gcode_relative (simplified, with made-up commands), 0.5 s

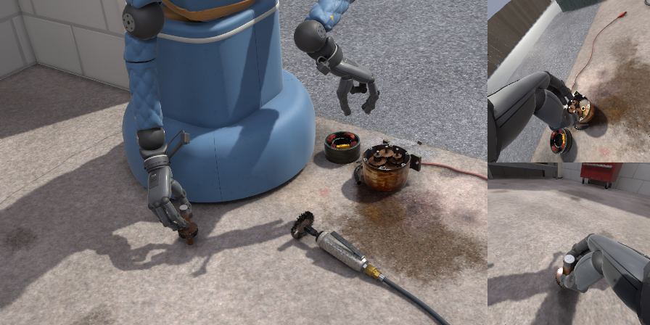R 206 -378 81, 46 17 -87, 34 -94 0, 22, tips 17 27 123, 25 66 124, 6 64 125, -13 40 67. L 471 -7 272, 0 0 -100, -67 -74 0, 30, tips 17 -24 124, 26 -70 124, 6 -70 124, -13 -40 67. Camera 1088 -1132 971, -56 63 -55, 79 61 -10

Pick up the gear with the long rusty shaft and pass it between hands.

T1 G91 G1 X0.0 Y0.0 Z0.0 A0.0 B0.0 C0.0 S15.1
T1 M100 (thumb) 0.1 -1.7 0.1
T1 M100 (index) -0.5 -6.6 0.1
T1 M100 (middle) 0.0 0.7 0.2
